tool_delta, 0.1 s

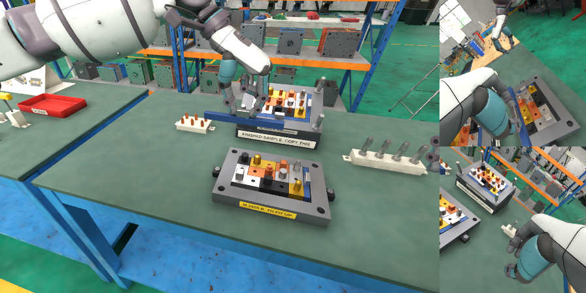R 416 254 255, 0 100 0, 11 0 99, 23, tips 21 37 153, 33 79 155, 9 80 155. L 57 217 427, 1 100 -1, -97 1 26, 13, tips 21 -34 153, 24 -80 154, 9 -55 79. Base. Camera 425, 0 61 79, 100 0 0

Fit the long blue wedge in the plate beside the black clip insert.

R500500499500500500501t499499500m500500500 L536459503501502500487t502481495i503519494m500500500 B500500500
